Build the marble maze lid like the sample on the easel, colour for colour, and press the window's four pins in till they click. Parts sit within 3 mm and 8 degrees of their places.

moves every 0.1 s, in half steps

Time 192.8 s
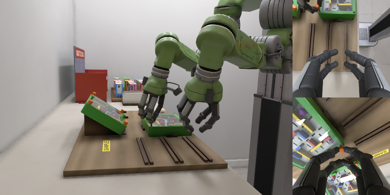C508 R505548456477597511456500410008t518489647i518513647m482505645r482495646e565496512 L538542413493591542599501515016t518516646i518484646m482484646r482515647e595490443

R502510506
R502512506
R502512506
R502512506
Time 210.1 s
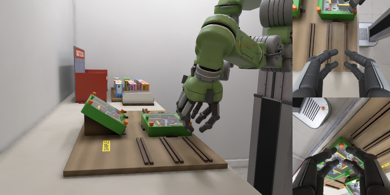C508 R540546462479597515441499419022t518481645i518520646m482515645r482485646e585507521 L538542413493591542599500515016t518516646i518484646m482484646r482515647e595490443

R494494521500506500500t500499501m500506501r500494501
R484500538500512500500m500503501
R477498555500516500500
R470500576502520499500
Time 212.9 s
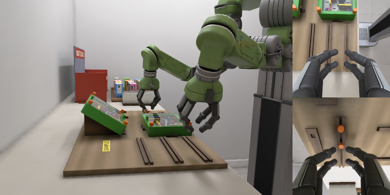C508 R506553539496597525401500484024t518480646i518520646m482519647r482481646e576515554 L538542413493591542599500515016t518516646i518484646m482484646r482515647e595490443

R501504504
R501508504500502500500
R501512504
R502514501e501502502
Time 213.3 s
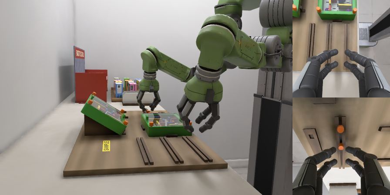C508 R506554539496597525401500485024t518480646i518520646m482519647r482481646e576516554 L538542413493591542599501515016t518516646i518484646m482484646r482515647e595490443

R502512501e501498502
R502508501e498500501
hold
hold
Rt500502500i500498500m500497500r500502500
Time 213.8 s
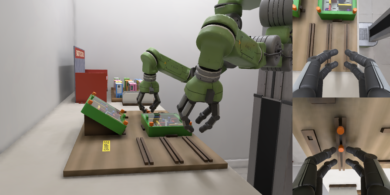C508 R506556539496597525401500485024t518480646i518520646m482519647r482481646e576516555 L538542413493591542599500515016t518516646i518484646m482484646r482515647e595490443

Rt500504500i500496500m500495500r500504500
Rt500504500
Rt500504500i500496500m500495500r500505500
Rt500504500i500496500m500495500r500505500
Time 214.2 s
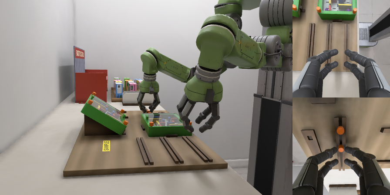C508 R506556539496597525401500485016t518484646i518516646m482515647r482485646e576516555 L538542413493591542599500515016t518516646i518484646m482484646r482515647e595490443

Rt500504500m500495500
Rt500504500i500496500m500495500r500505500
Rt500499500i500501500m500495500r500505500
Rm500495500r500505500
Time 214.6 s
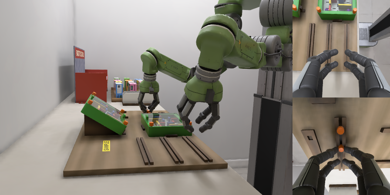C508 R506556539496597525401500485012t518487647i518514647m482509647r482490647e576516555 L538542413493591542599501515016t518516646i518484646m482484646r482515647e595490443

Rm500495500r500505500
Rt500503499i500496499m500496498r500503499
Rt500510496i500486495m500488493r500512494
Rt500516493i500478490m500480488r500520488
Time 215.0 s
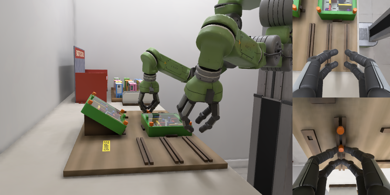C508 R506556539496597525401500485011t518487646i518514646m482506646r482493646e576516555 L538542413493591542599500515016t518516646i518484646m482484646r482515647e595490443

Rt500517492i500476488m500477487r500523487
Rm500478488r500522488
Ri500477489r500521488
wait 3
R503486503
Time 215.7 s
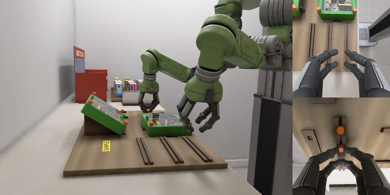C508 R506556539496597525401500485009t518488646i518513646m482505645r482494645e576516555 L538542413493591542599500515016t518516646i518484646m482484646r482515647e595490443

R503470503
R502452501
R500440500
R500448494
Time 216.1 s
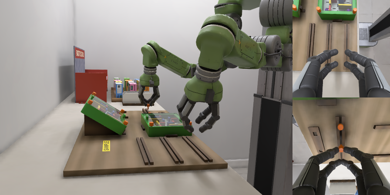C508 R506547539496597525401499485009t518488646i518513646m482505645r482494645e575510554 L538542413493591542599500515016t518516646i518484646m482484646r482515647e595490443

R499468484
R494484464
R490494447
R489500426
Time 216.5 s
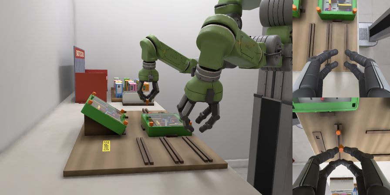C508 R504543531496597526401500485009t518488646i518513646m482505645r482494645e572505550 L538542413493591542599501515016t518516646i518484646m482484646r482515647e595490443

R485498415
R486498419
R490498432
R494498452
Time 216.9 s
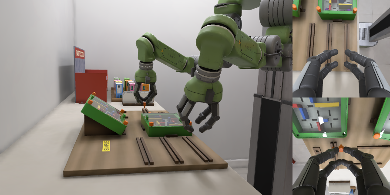C508 R501543514496596526401500485009t518488646i518513646m482505645r482494645e565502540 L538542413493591542599500515016t518516646i518484646m482484646r482515647e595490443

R498500471
R500506487
R501512498
R501512502
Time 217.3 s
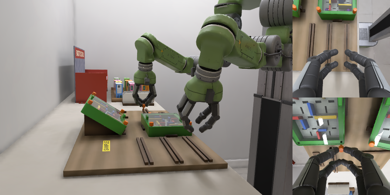C508 R501544509496597526401500485009t518488646i518513646m482505645r482494645e563503537 L538542413493591542599501515016t518516646i518484646m482484646r482515647e595490443

R501510504
hold
Re503460503
hold
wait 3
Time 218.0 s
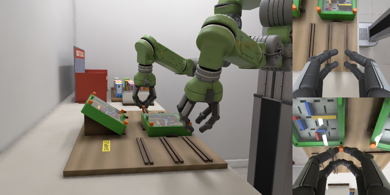C508 R500546509496597525401500485009t518488646i518513646m482505645r482494645e564505538 L538542413493591542599501515016t518516646i518484646m482484646r482515647e595490443

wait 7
R502500501
hold
R502502501
R502504501e499498496
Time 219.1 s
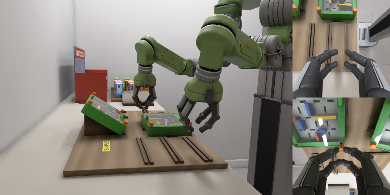C508 R501546509496597525401500485009t518488646i518513646m482505645r482494645e564505538 L538542413493591542599500515016t518516646i518484646m482484646r482515647e595490443

R502506501e500494500 Le498502499
R502506501
R503506503
R501504504
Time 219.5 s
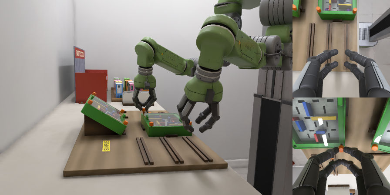C508 R501548509496597525401500485009t518488646i518513646m482505645r482494645e564505538 L538542413493591542599501515016t518516646i518484646m482484646r482515647e595490443

R501504502
R502506501
R503510503
R504512505
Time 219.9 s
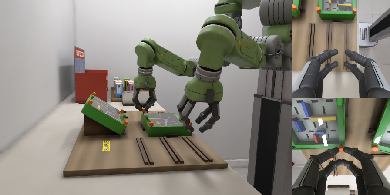C508 R500549509496597525401499485008t518489645i518513646m482505645r482494645e564506538 L538542413493591542599501515016t518516646i518484646m482484646r482515647e595490443

R504512505
R504512505
hold
hold
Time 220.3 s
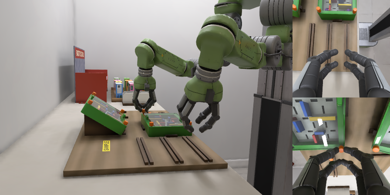C508 R500549509496597525401499485008t518489645i518513646m482505645r482494645e564506538 L538542413493591542599501515016t518516646i518484646m482484646r482515647e595490443

Rt501519491i500472485m500474484r500526484
R504508505t501528484i500460474m500463472r500537472
R504510505t501529482i500459471m500461469r500539469
Rt500529482i500459471
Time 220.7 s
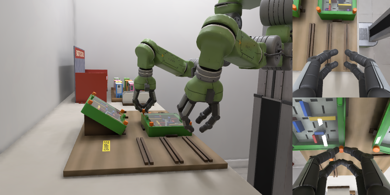C508 R501550509496597525401499485007t519489645i518512645m482504645r482495645e564506538 L538542413493591542599501515016t518516646i518484646m482484646r482515647e595490443

R504514505
R504518505
R506520505
R506524507
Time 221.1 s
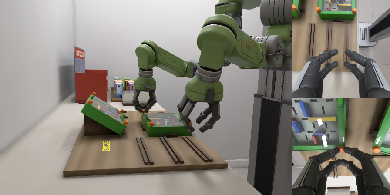C508 R501550509495597524401499485007t518490645i518512645m482504645r482495645e564507538 L538542413493591542599501515016t518516646i518484646m482484646r482515647e595490443

R504528507
R505532509
R505530509
R505530509
